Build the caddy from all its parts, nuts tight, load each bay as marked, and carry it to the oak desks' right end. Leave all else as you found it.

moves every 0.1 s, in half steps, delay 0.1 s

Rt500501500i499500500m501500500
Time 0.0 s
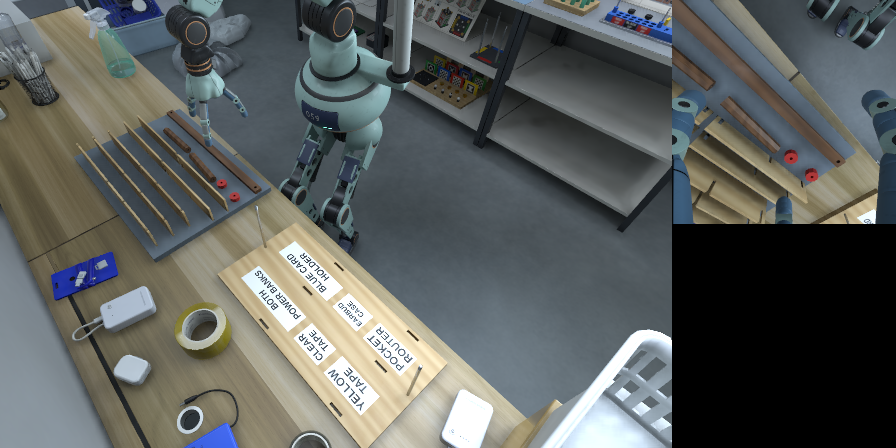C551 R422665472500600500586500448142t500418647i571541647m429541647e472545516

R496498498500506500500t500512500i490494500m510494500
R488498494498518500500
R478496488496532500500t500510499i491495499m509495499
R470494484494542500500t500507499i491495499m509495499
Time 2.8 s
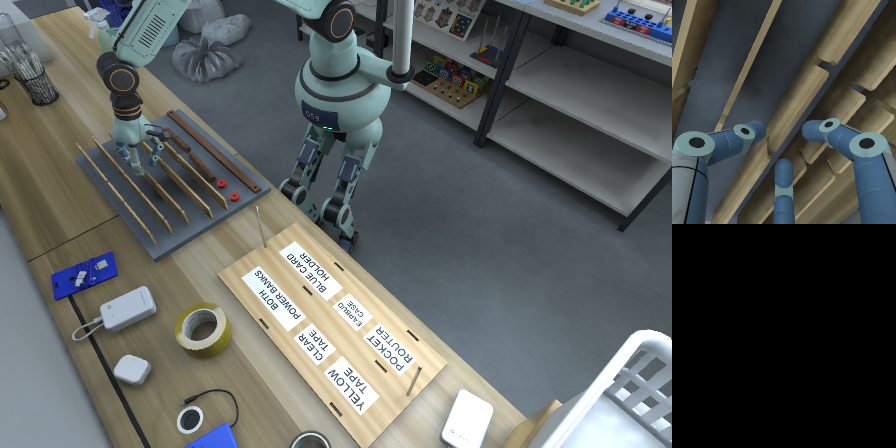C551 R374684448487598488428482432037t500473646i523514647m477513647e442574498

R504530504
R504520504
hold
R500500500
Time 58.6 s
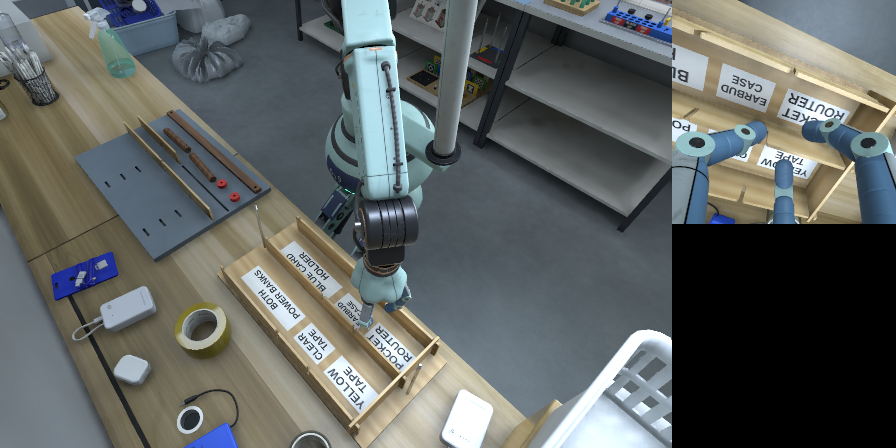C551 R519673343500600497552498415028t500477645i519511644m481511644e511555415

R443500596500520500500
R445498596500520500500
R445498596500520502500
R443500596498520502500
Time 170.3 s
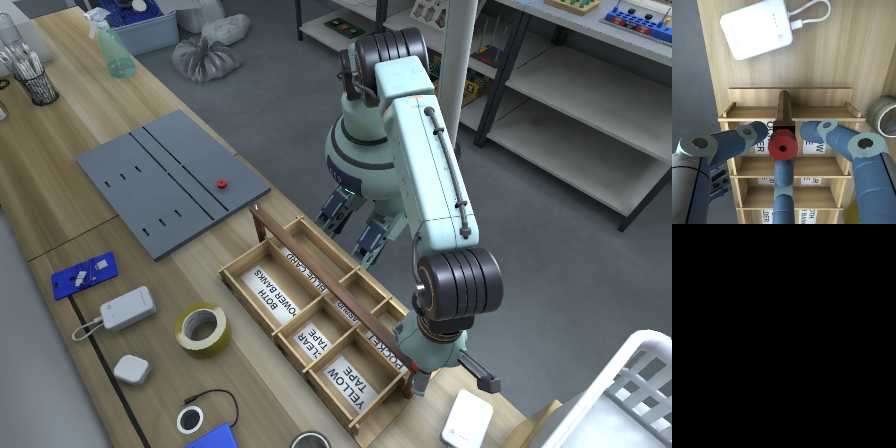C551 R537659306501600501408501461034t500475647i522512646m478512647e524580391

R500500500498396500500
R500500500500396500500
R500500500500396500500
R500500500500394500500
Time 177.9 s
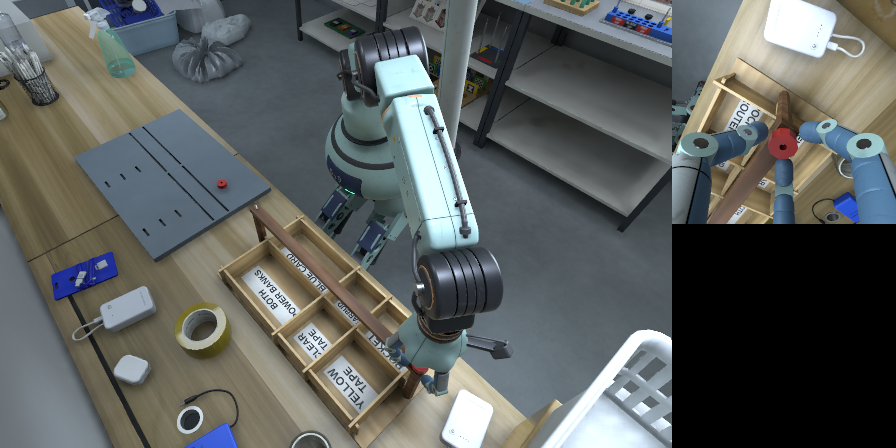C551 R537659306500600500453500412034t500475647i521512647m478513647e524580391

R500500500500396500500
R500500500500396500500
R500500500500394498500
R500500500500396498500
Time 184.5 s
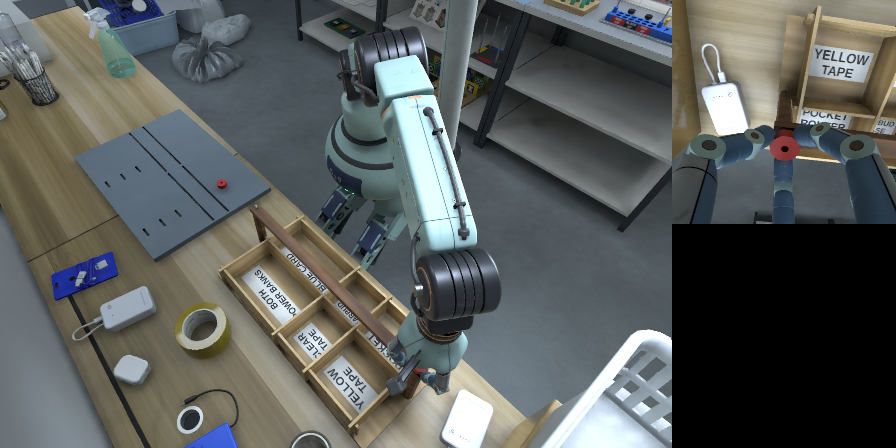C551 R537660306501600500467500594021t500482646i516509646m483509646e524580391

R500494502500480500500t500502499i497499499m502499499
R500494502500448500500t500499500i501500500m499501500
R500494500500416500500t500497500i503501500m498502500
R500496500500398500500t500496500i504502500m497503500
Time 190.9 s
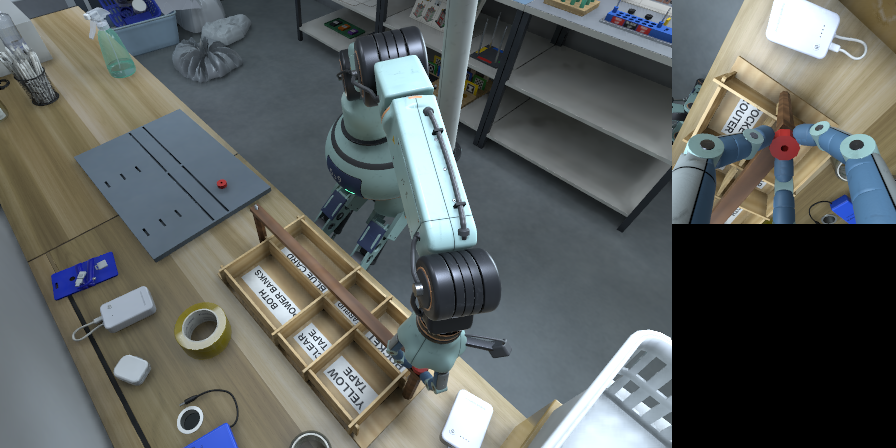C551 R537660306501600501413501451020t500482645i516508646m484509646e524581391

R500496500500612500500
R500498500500610500500
R500498500500610500500
R500496500500610500500
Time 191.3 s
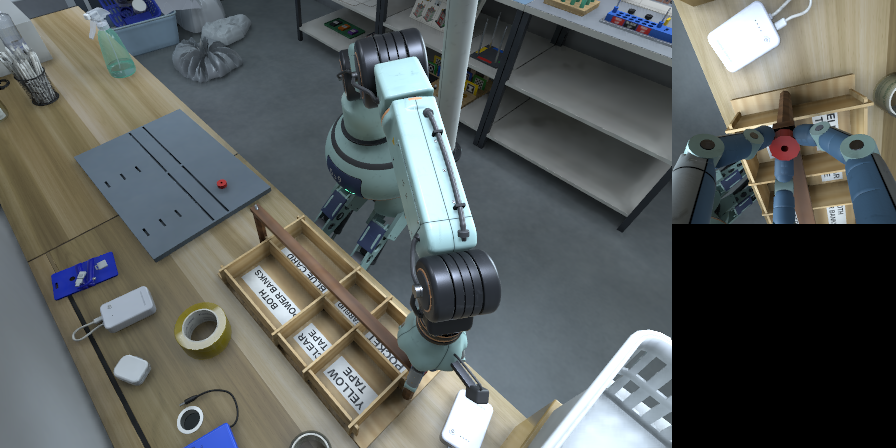C551 R537660306501600500402501521020t500482645i516509646m484509646e524580391

R500496500502610500500
R500498500502610500500
R500498502500604502500
R500496502500566502500
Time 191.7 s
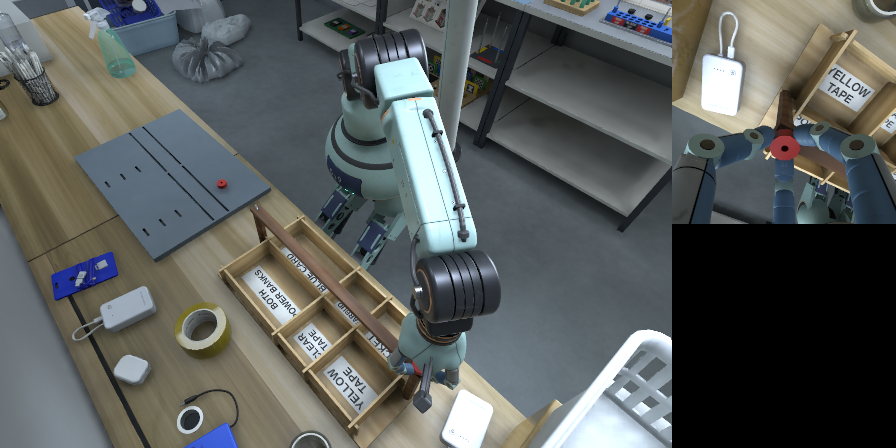C551 R537660306501600501449500586020t500482645i516509646m484509646e524580391

R500496502500524500500
Rt500508496i486496493m511495494
Rt500506497i489497495m509496496
R498496500500498500500t500505498i491498496m507497497
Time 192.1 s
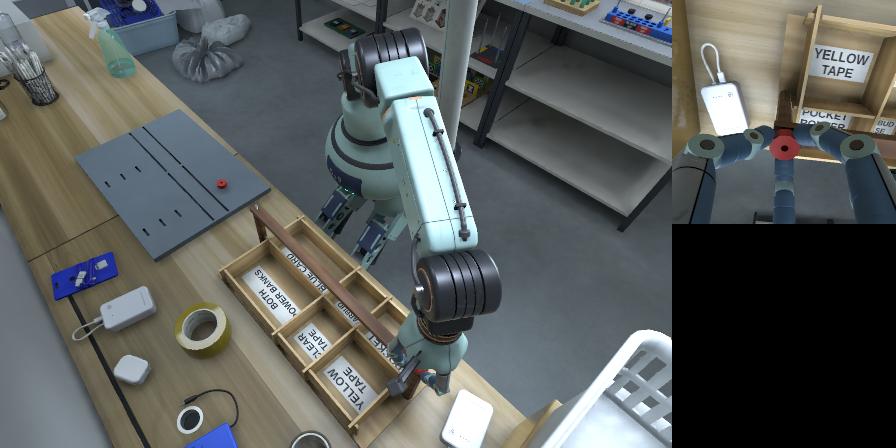C551 R537660306501600500467500594021t500482645i516509646m484509646e524580391

R498496500500494500500t500502499i497499499m503499499
R500494502500482500500t500499500i501500500m499500500
R500494502500448500500t500497500i503501500m498501500
R500496500500414500500t500497500i503501500m498502500
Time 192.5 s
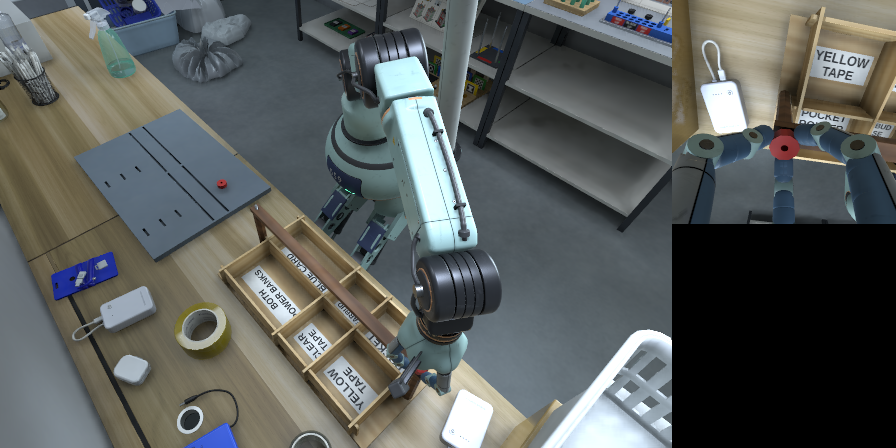C551 R537659306501600500456500590024t500480646i518510646m482509646e524580391

R500500500500398500500
R500502500498396500500i502501500m498502500
R500500500498396500500t500498500i502502500m498501500
R500500500500396500500m498501500
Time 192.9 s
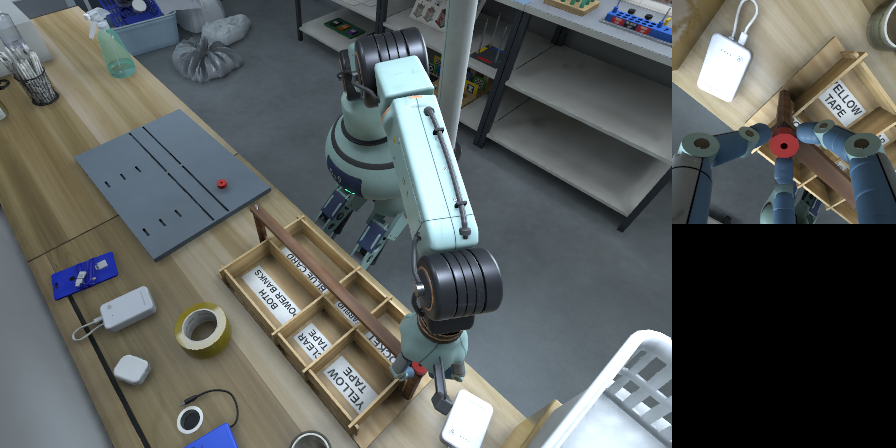C551 R537659306500600500407500536029t500478646i520511646m480512646e524580391

R500500500500396500500t500498501
R500500500500394500500
R500500500500394500500
R500500500500396500500t500499500m499500500
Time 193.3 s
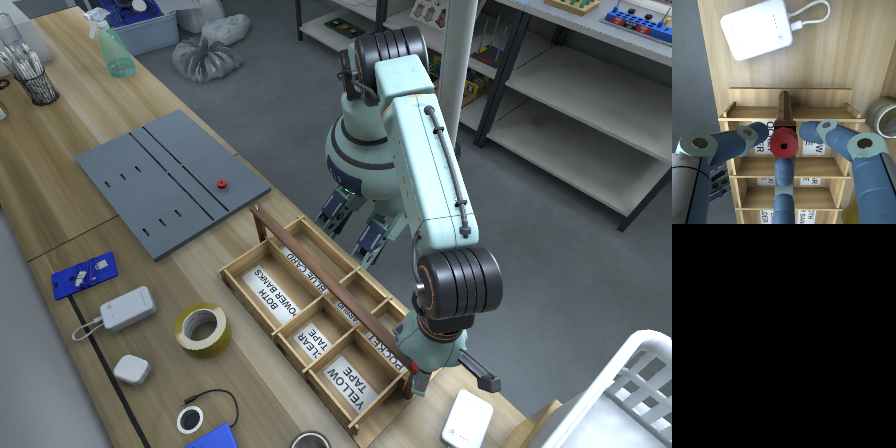C551 R537659306500600500413500451033t500476647i522512646m479512646e524580391

R500500500500396500500
R500500500500396500500
R500500500500396500500
R500500500500396500500
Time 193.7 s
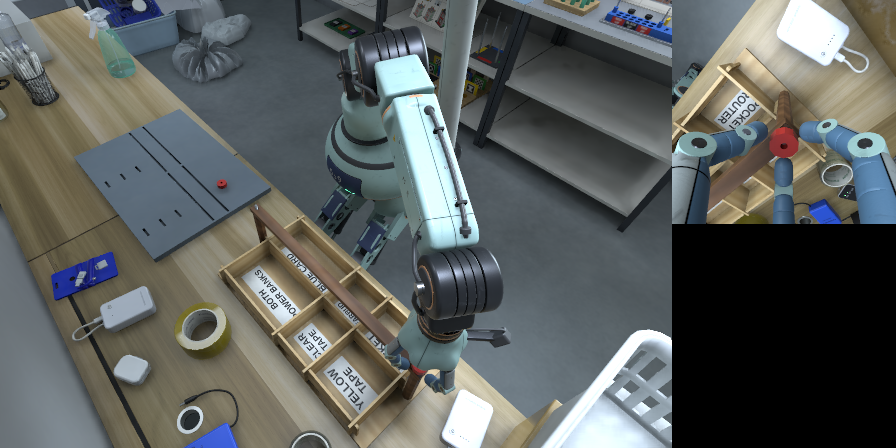C551 R537659306500600500462500407034t500475647i522512646m478512646e524580391

R500500500500396500500
R500500500500394500500
R500500500500396500500
R500500500500396500500
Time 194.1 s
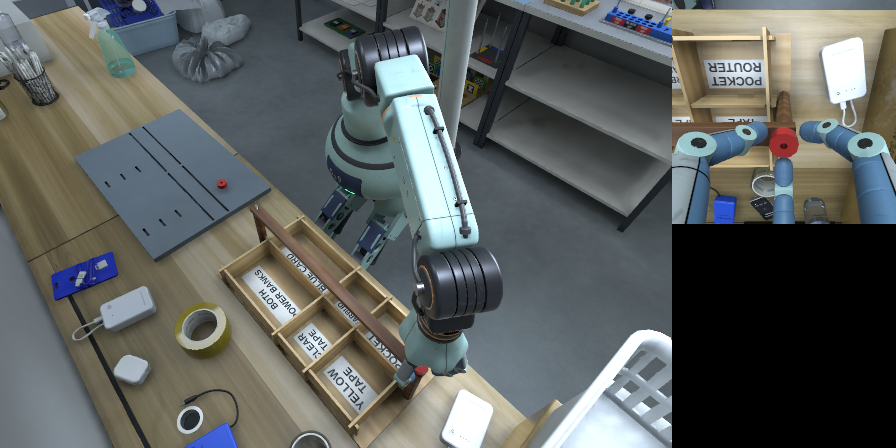C551 R537659306500600500539500408034t500475647i522512646m478512646e524580391

R500500500500396500500
R500500500500396500500
R500500500500394500500
R500500500500396500500
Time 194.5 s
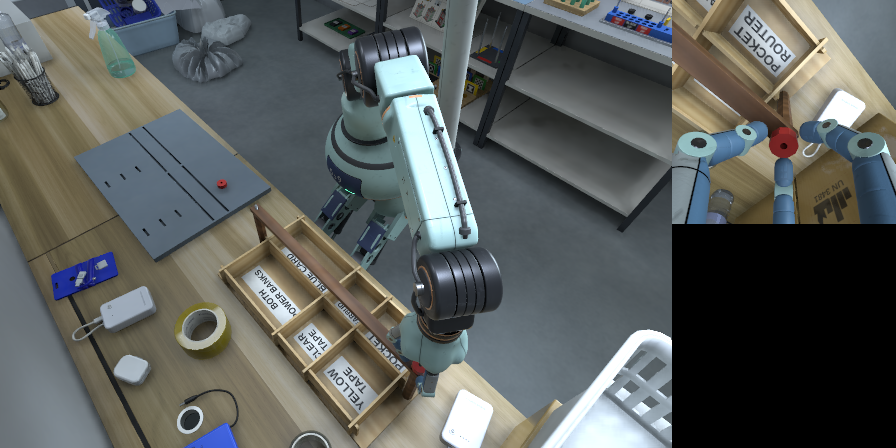C551 R537659306500600500592500461034t500475647i522512646m478512646e524580391

R500500500500396500500
R500500500500396500500
R500500500498396500500
R500500500498394500500
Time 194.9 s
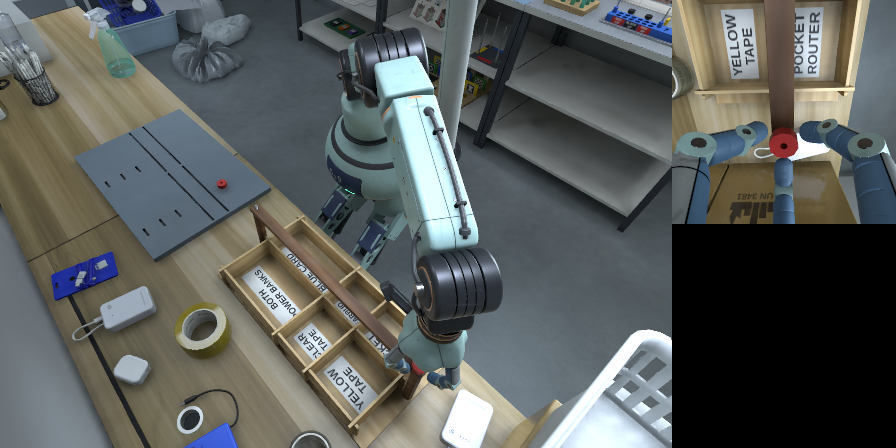C551 R537659306500600501593499537034t500475647i522512646m478512646e524580391

R500500500500396500500
R500500500500396500500
R500500500500396500500
R500500500500402500500
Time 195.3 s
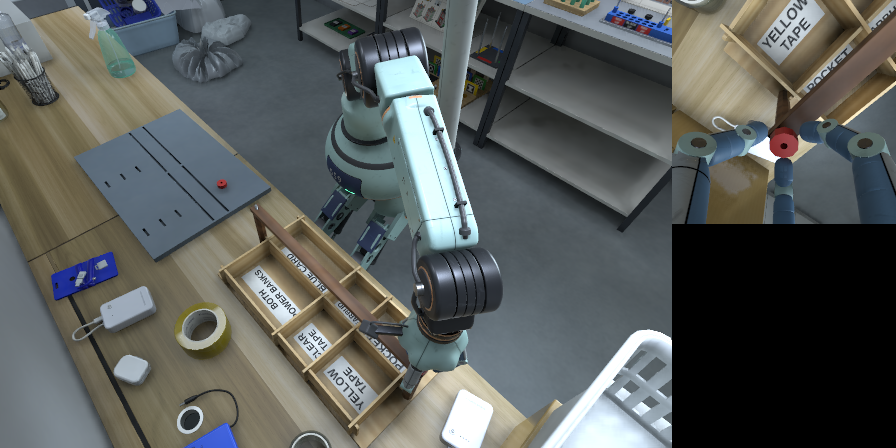C551 R537659306500600500540500592034t500475647i522512646m478512646e524580391

R500500500500438500500
hold
hold
hold
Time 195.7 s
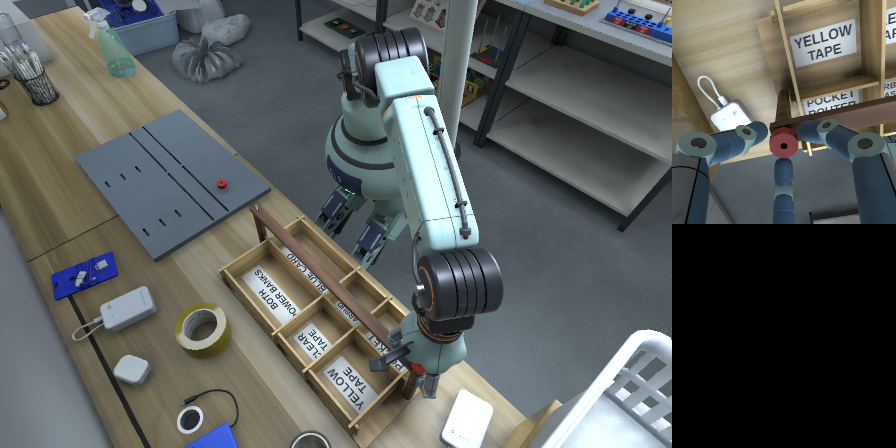C551 R537659306500600500504500600034t500475647i522512646m478512646e524580391

R500502500t500505500i496498500m504498500
R500504500500506500500
R500504500500514500500t500505500m504498500
R500502500500526500500t500505500i496498500m504498500
R500500500500552500500t500504500i496498500m504498500
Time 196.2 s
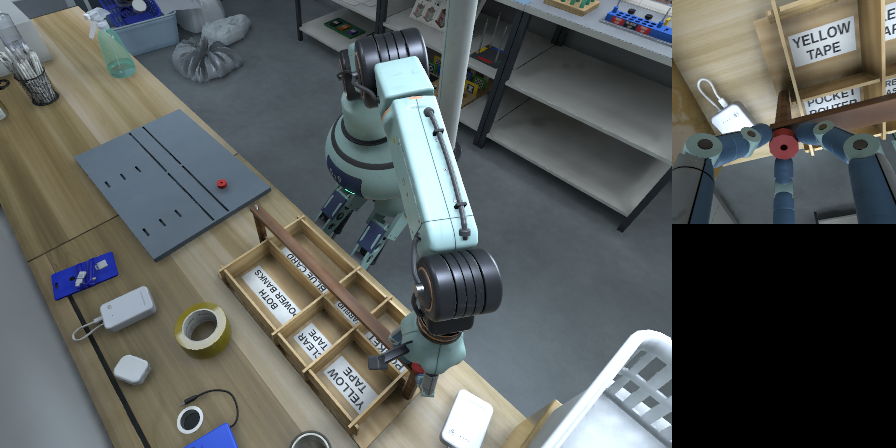C551 R537660306500600500512500599025t500480647i518510646m482510647e524580391

R500500500500576500500t500505498i494497497m507496497
R500500500500588500500t500517491i479488487m521487487
R500500500500590500500t500526484i468482476m531480475
R500498500500590500500
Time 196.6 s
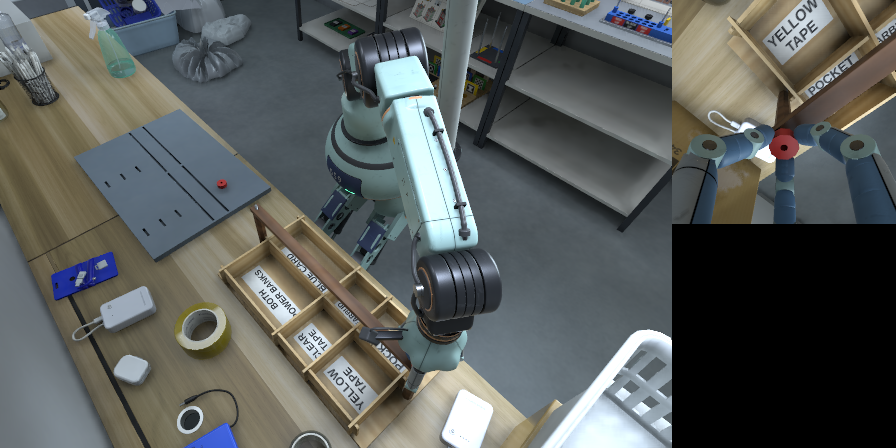C551 R537660306500600500563500578020t500482646i516509646m485510646e524580391

R500498500500590500500t500526483i469482475m530480475
R500498500500590500500t500527483i469481474m531479474
R500496500502586500500t500527482i468481473m531478473
R500496500502574500500t500528482i467480472m532478472
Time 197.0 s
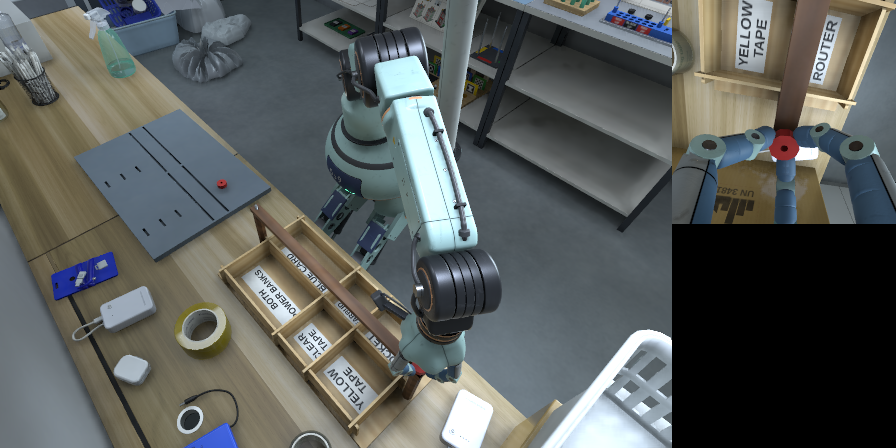C551 R537660306500600500598500522019t500483646i515509645m486510645e524581391

R500496502500560500500t500528481m532477471
R500496502500554500500
R500496500500552500500
R500496500500550500500
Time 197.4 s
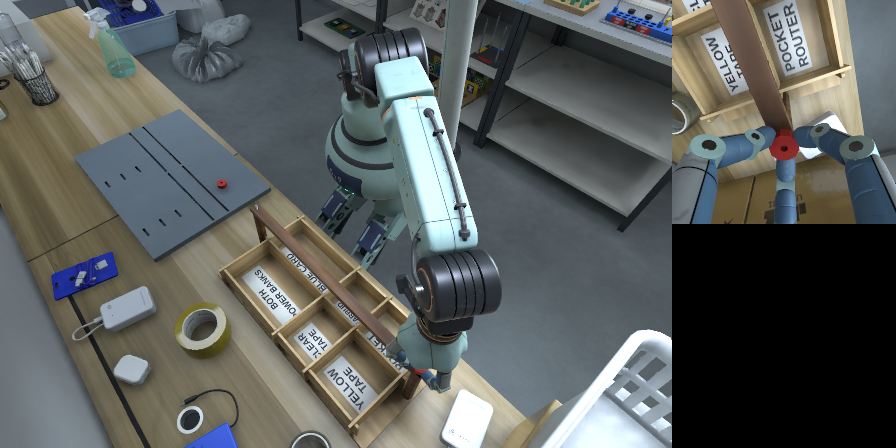C551 R537660306500600501596500473018t500483645i515509645m486510645e524581391

R500496500500550500500
R500496500500552500500
R500496500500552500500
R500496502500552500500
